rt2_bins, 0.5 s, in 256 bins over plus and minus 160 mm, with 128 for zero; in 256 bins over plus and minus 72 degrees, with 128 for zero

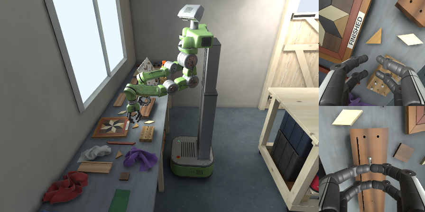R 435 177 914, 2 0 -100, 100 -6 2, 0, tips 18 -10 130, 18 4 130, -18 5 131, -18 -6 131. L 464 417 923, 0 -1 -100, -87 -49 1, 16, tips 18 16 146, 18 -16 147, -18 -15 146, -18 16 146. Base. Camera 114 1541 1729, 12 -85 -51, -99 -11 -5

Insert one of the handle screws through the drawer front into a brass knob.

0 198 101 155 142 90 128 255 128 128 128 128 128 128 128 128 128 128 128 128 169 56 150 93 136 133 222 128 128 128 128 128 128 128 128 128 128 128 128 128 128 128
